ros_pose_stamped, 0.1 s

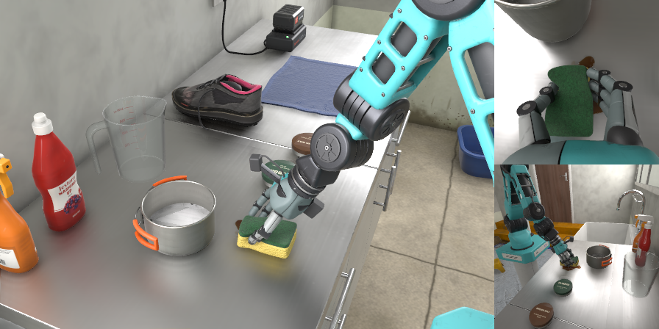R 454 -125 26, 54 8 -84, 14 -99 0, 42, tips 0 -34 122, 19 21 124, 0 23 124, -19 23 123. Camera 213 484 619, 33 -75 -58, -92 -40 0
pose: {position: {x: 0.4541, y: -0.1252, z: 0.0262}, orientation: {x: -0.956, y: -0.068, z: -0.285, w: 0.021}}
gripper: {position: 0.0416}
thumb: {thumb_x: 0.0000, thumb_y: -0.0336, thumb_z: 0.1222}
index: {index_x: 0.0193, index_y: 0.0210, index_z: 0.1236}
middle: {middle_x: 0.0000, middle_y: 0.0228, middle_z: 0.1236}
ring: {ring_x: -0.0193, ring_y: 0.0234, ring_z: 0.1233}

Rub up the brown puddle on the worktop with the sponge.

pose: {position: {x: 0.4552, y: -0.1574, z: 0.0242}, orientation: {x: -0.957, y: -0.068, z: -0.283, w: 0.020}}
gripper: {position: 0.0266}
thumb: {thumb_x: 0.0000, thumb_y: -0.0267, thumb_z: 0.1215}
index: {index_x: 0.0193, index_y: 0.0190, index_z: 0.1233}
middle: {middle_x: 0.0000, middle_y: 0.0199, middle_z: 0.1231}
ring: {ring_x: -0.0193, ring_y: 0.0201, ring_z: 0.1231}
